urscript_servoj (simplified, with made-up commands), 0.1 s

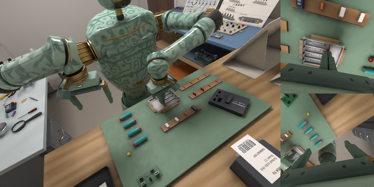R joints 132 65 -94 123 -113 127 -143, 411 -284 199, -1 0 -100, -38 -93 0, 110. L joints 112 11 -101 104 123 -94 120, 440 -14 43, 1 0 -100, -1 -100 0, 2. Torso joints 210. Base. Camera 822 -239 533, -69 23 -68, 48 86 -20
right: servoj([2.3115, 1.1367, -1.6422, 2.1470, -1.9670, 2.2203, -2.4981])
right: rq_move(0)
left: servoj([1.9626, 0.1854, -1.7694, 1.8095, 2.1533, -1.6342, 2.0858])
left: rq_move(251)
set_torso([0.210])
set_base([0.000, 0.000, 0.0000])

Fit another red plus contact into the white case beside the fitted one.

left: servoj([1.9640, 0.1850, -1.7691, 1.8105, 2.1554, -1.6345, 2.0870])
left: rq_move(223)
set_base([0.000, 0.000, -0.0001])
